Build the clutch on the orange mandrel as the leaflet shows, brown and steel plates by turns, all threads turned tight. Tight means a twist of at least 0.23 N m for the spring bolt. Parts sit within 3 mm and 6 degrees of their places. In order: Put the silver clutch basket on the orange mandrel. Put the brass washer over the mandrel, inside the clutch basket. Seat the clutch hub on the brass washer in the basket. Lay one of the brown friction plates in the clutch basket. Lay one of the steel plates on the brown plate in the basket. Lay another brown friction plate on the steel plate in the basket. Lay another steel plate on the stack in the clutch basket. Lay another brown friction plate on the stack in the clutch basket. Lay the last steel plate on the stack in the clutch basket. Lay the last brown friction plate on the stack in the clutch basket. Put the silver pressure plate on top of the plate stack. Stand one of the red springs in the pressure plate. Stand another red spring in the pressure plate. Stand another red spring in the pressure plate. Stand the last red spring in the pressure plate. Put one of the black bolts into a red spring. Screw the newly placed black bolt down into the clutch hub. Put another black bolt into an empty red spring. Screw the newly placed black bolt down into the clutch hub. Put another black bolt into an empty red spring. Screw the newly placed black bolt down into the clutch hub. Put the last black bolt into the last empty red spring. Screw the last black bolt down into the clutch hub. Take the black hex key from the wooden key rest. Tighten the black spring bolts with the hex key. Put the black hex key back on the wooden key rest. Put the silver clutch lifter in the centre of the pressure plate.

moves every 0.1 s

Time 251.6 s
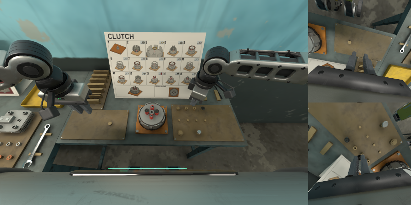C557 R539603317500600500459500409008e605536287 L434590300500600500400500502022e372536263 E500557

R473490497500446500500e483495517
R473491497500446500500e481495517
R473492497500445500500e481495516
R473492497500445501500e481494515
R472492496500446501500
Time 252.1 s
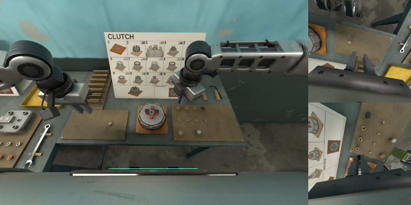C557 R524599315500600500558500419008e594533296 L434590300500600500400500502022e372536263 E500557

R472492496500446500500
R473492497500446500500
R473492497500446500500
R472492496500446501500e475492512
R472492496500446501500e474491511
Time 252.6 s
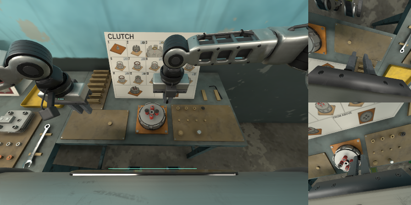C557 R509594313500600500600500508008e581530304 L434590300500600500400500502022e372536263 E500557

R473492496500446501500
R474496496500445500500
R475500496500446500500
R480504497500452501500
R487506498500460501500
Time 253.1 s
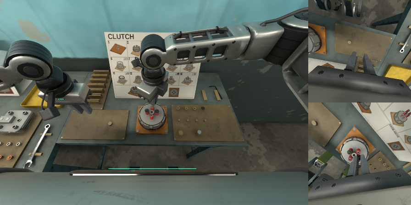C557 R496594311500600500549500587008e568529308 L434590300500600500400500502022e373536263 E500557

R494507499500476500500
R498507500500492500500
R500505500
R500503500
hold
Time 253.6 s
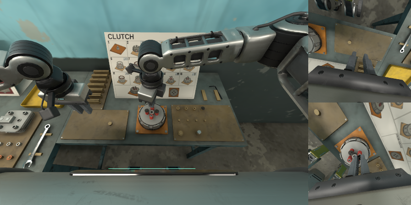C557 R495596311500600500537500593008e566531308 L434590300500600500400500502022e372536263 E500557

hold
hold
R500500500500499500500
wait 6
R501500501
hold
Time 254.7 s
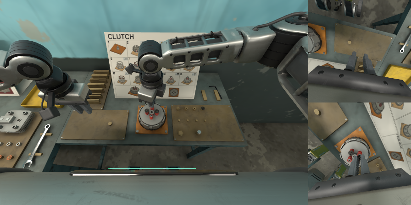C557 R495596311500600500536500593008e566531308 L434590300500600500400500502022e372536263 E500557

hold
hold
R500501500
R500502500
R500505500e500500500
R500506500e499500500
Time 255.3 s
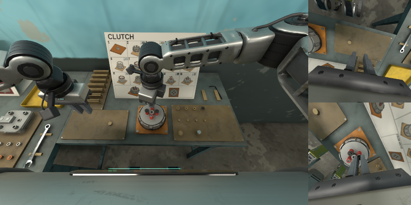C557 R495598312500600500536500593008e566531308 L434590300500600500400500502022e372536263 E500557

R500506499e499502500
R500507499e499503500
hold
R500507499
hold
